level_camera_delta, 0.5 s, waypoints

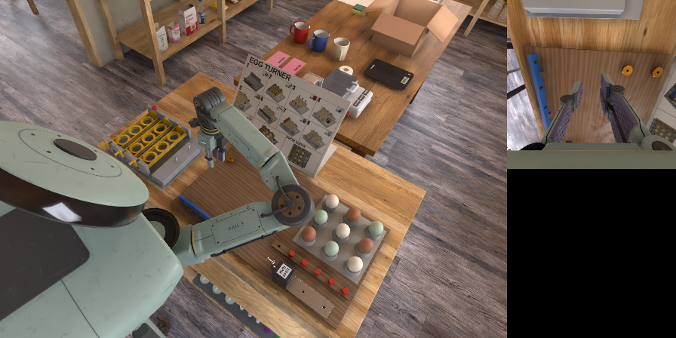R -91 860 687, 0 100 1, 56 -1 83, 30. Base. Camera 985, 3 80 60, 100 -4 0

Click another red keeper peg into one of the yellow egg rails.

R585501403500570500500 B500500500
